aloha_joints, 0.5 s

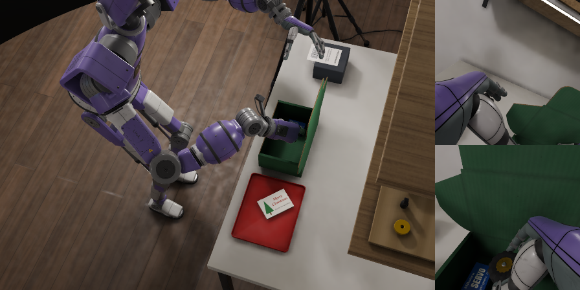R joints 68 27 -56 92 36 -56 66, 584 0 104, 2 51 -86, 100 -4 0, 34, tips 15 12 124, 15 79 125, 6 45 63, -10 43 56. L joints 39 49 -10 110 62 -45 62, 561 208 235, 29 -81 -50, -94 -34 0, 96, tips 15 12 123, 21 -106 124, 4 -106 125, -13 -107 122. Torso joints 459. Base. Camera 786 -908 1654, -24 44 -87, 94 34 -9
[0.674, 0.851, -0.168, 1.927, 1.089, -0.785, 1.090, 1.00, 0.015, 0.012, 0.123, 0.021, -0.106, 0.124, 0.004, -0.106, 0.125, -0.013, -0.107, 0.122, 1.196, 0.472, -0.974, 1.614, 0.621, -0.976, 1.157, 0.36, 0.015, 0.012, 0.124, 0.015, 0.079, 0.125, 0.006, 0.045, 0.063, -0.010, 0.043, 0.056, 0.459, 0.000, 0.000, 0.000]

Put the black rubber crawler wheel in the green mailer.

[0.675, 0.851, -0.168, 1.927, 1.089, -0.786, 1.090, 1.00, 0.015, 0.012, 0.123, 0.021, -0.106, 0.124, 0.004, -0.106, 0.125, -0.013, -0.107, 0.122, 1.114, 0.425, -1.020, 1.452, 0.548, -0.792, 1.129, 0.20, 0.015, 0.027, 0.122, 0.016, 0.063, 0.123, 0.007, 0.045, 0.063, -0.010, 0.043, 0.056, 0.459, 0.000, 0.000, 0.000]
